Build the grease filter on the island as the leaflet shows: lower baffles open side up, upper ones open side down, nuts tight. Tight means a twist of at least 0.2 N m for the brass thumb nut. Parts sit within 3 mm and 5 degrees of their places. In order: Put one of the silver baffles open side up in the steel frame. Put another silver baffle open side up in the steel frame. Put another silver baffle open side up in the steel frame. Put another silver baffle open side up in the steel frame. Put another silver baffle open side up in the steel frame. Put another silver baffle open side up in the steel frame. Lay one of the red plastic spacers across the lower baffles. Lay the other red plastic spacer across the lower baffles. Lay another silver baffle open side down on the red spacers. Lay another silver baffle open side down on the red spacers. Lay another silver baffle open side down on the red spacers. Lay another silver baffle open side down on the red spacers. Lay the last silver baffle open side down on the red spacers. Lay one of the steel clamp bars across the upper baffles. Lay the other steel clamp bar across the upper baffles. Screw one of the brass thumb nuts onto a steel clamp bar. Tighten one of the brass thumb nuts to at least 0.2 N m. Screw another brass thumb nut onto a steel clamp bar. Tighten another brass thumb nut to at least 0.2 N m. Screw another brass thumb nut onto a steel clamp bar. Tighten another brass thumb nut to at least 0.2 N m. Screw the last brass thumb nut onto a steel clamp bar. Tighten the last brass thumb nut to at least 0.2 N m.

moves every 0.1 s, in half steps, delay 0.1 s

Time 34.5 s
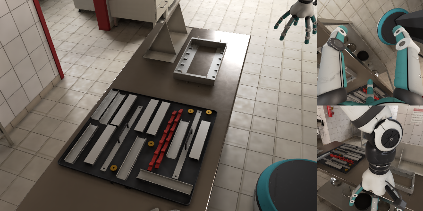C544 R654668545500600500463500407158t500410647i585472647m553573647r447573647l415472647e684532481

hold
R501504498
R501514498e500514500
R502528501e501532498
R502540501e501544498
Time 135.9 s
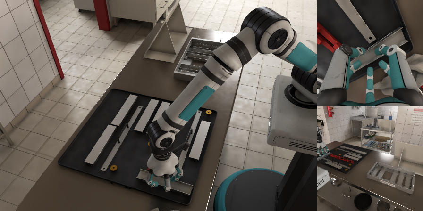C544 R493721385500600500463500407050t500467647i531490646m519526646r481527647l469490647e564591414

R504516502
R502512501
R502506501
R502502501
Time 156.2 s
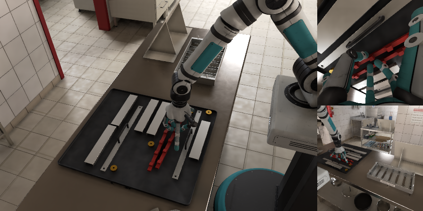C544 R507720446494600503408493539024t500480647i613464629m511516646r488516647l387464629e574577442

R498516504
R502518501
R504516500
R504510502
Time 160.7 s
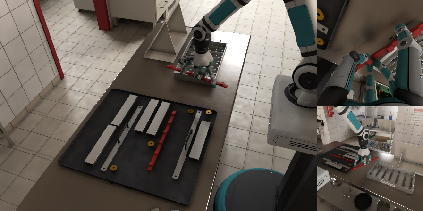C544 R544706521504600504571494571012t500486646i589471645m508511646r492511645l411471645e594571471

R547498592503568499500
R548498590502568501500
R548498590500568500500
R548498590501568498500
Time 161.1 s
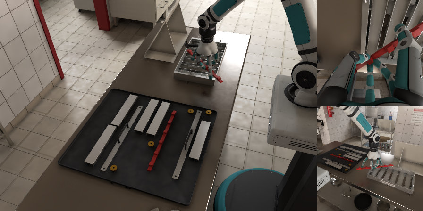C544 R553706541506600501596494527012t500486646i589471645m508511646r492511645l411471645e596575482

R544498584503564499500
R540500575503556499500
R533504562500546500500m498491496r501491496
R527508548500536500500
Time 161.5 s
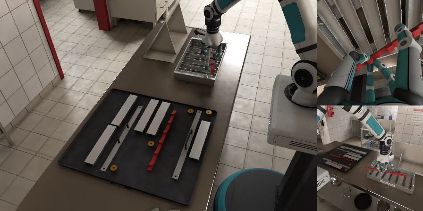C544 R562706558507600498598493481012t500486646i589471645m508511646r492511645l411471645e598581491

R517508532503526499500
R511506517503516499500
hold
R503498499
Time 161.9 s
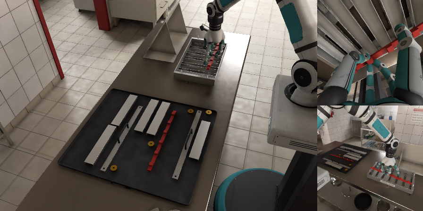C544 R565708565506600497594493465012t500486646i589471645m508511646r492511646l411471645e599583495

hold
hold
R501498498
hold
R499498497
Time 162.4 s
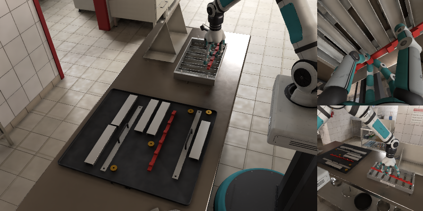C544 R566708565506600497593493465012t500486646i589471645m508511646r492511646l411471645e599583495

R500498496
hold
hold
hold
R502504496510498503500
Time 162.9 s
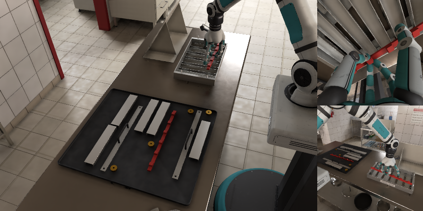C544 R565708565506600497593493465012t500486646i589471645m508511646r492511646l411471645e599583495

R500512496520496506500
R501520494515496506500
R502526496
R503528499
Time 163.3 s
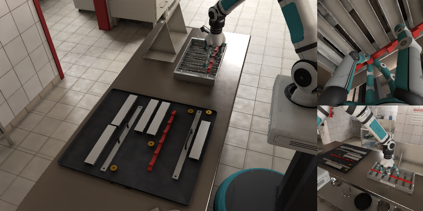C544 R565712564503600507594499467012t500486646i589471645m508511646r492511646l411471645e599582493

R502522501
R501518498
R502516496
R501514498
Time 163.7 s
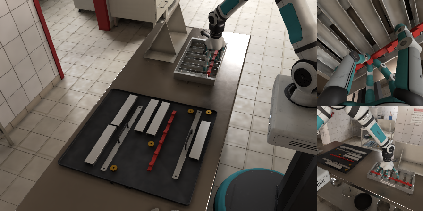C544 R565717565503600506594499467012t500486646i589471645m508511646r492511646l411471645e598584495

R501514498
R501512498
R501510498
R501506498
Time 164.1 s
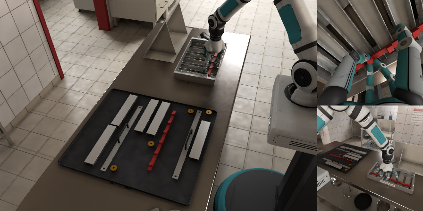C544 R565720565503600506594499467012t500487646i589471645m508511646r492511646l411471645e597586497

hold
R503500499
hold
Rt500514491m499490495r500491496
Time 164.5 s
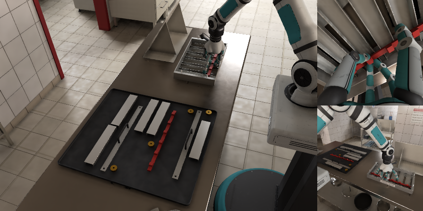C544 R565721565503600506594499467012t500487646i589471645m508511646r492511646l410471645e597586497

hold
Rt500511494m499493497r501494498
Rt500503498m500497499r500498499
Rt500499500m500501500r500500499l499500500
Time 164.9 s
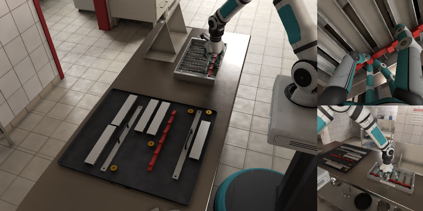C544 R565721565503600506594499467012t500487646i589471645m508512646r491512646l410471645e597586497

Rr500500499l499500500
Rt500500499m501501500r499501500l501500500
Rt500500499l501500500
Rt500498500m502501500r498502500
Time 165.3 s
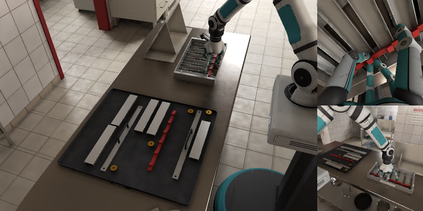C544 R565721565503600506594499467016t500484646i589471645m509513646r491513646l409470644e597586497

hold
R501496498t500499500r499501500
R501490498
R502480496t500499500m501501500
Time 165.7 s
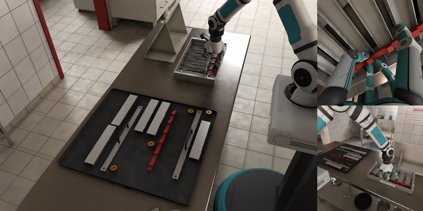C544 R565721565503600506594499467019t500483646i589471645m510514646r489514646l410470644e597586497

R502464496t500498500i511496494m501502500r499501500l490497495
R501450498i516495491r499502501l484495491
R498448495500498500500i517494489l487496492
R497452489500494500500t500499501i512496491l488496491
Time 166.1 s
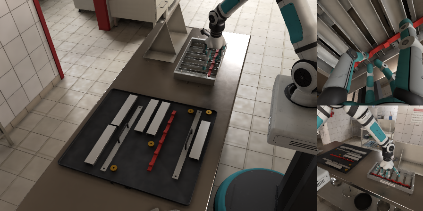C544 R565712564503600507595499467022t500481646i603466637m511516646r489515646l397466637e599582493

R491468479500486500500i509497493l491497492
R484482467498476499500i506498495
R473492452498464499500l496499496
R466496439498456499500
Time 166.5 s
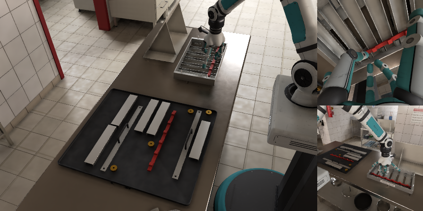C544 R561707558502600507599499484023t500480647i612463630m511516646r489516646l389464630e599578487

R459498427498446499500
R455498418498438499500l499500499
R452498414498436499500
R451498413498436499500i500500499
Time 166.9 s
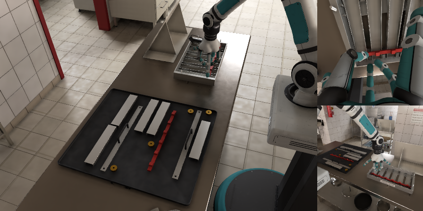C544 R551707541501600506596498528023t500480647i612463630m511516646r489516646l388464629e597574479

R449498412498434499500
R449498412498434499500i501500499
R451498413498434499500i504499496
R451498413498436499500i504499496
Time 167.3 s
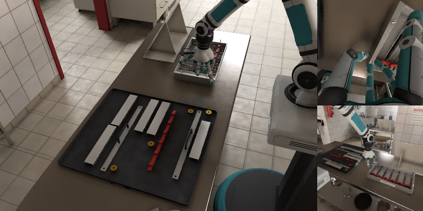C544 R540707522499600506571496571023t500480647i610464632m511516646r489516646l387464629e593571471

R451498413498436499500
R453500412498434499500
R451498413500434500500i502499498
R451498413501436498500
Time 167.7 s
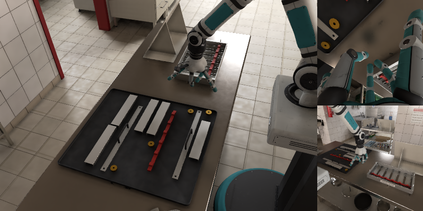C544 R529707503498600505529496596023t500480647i610464632m511516646r489516646l387464629e590570463

R451498413501436498500
R452498414500434500500i503499497
R452498414500434500500
R451498416500434500500
